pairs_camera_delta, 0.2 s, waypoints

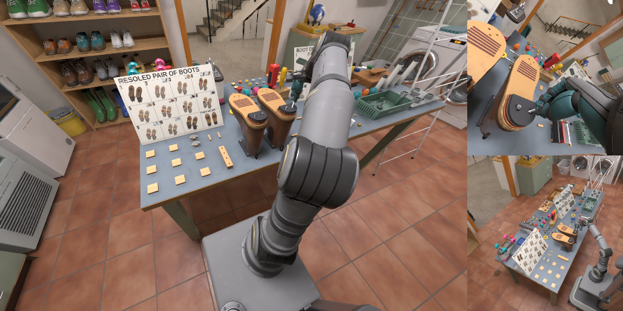R 226 -211 570, 6 61 79, 5 -80 60, 1, tips 13 32 105, 20 44 105, 5 47 106. Base. Head -22 50. Camera 552, 0 -64 -77

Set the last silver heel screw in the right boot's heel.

position x=+0 y=+3 z=+2 grip=-1 thumb thumb_x=+0 thumb_y=+6 thumb_z=-2 index index_x=-1 index_y=-2 index_z=-1 middle middle_x=+0 middle_y=-3 middle_z=-1 | base forward=+0 left=+0 turn_left=+0.0 | head pan=+0.0 tilt=-0.1
